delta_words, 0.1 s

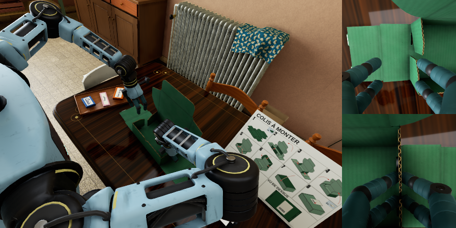R 99 676 407, 26 94 21, 64 0 -77, 0, tips 19 -5 131, 19 8 131, -19 9 129, -19 -5 128. L -84 603 605, 21 98 1, 61 -12 -78, 48, tips 18 32 131, 19 -32 131, -19 -33 131, -19 32 131. Base. Camera 715, 9 72 69, 99 -13 0

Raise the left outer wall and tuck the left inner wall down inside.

R right 3 up 12 away 1 tipaway 3 ccw 1 tipleft 2t499523485i500465474m500490495r500510495 L left 29 up 2 away 65 tipnear 7 cw 1 tipright 7 open 1t500501500i500499500m500500500r500500500 B500500500
